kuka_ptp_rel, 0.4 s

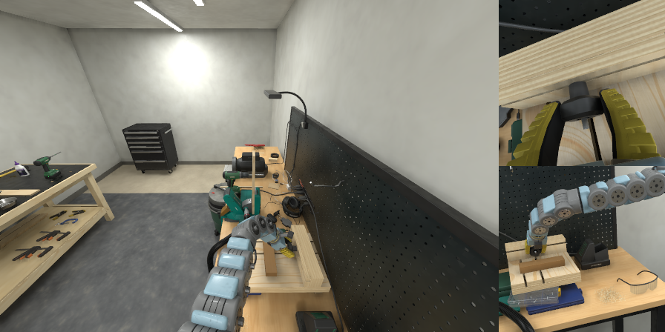R joints -53 25 12 2 -34 -24 -91, 817 263 1061, 50 -42 -76, -73 -67 -11, 47. Torso joints 434. Base. Camera 288 61 1811, 66 59 -47, 67 -75 0

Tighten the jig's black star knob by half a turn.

PTP_REL {A1 -16.53, A2 -3.71, A3 11.05, A4 2.50, A5 14.41, A6 2.20, A7 1.12}
GRIP(29.5)
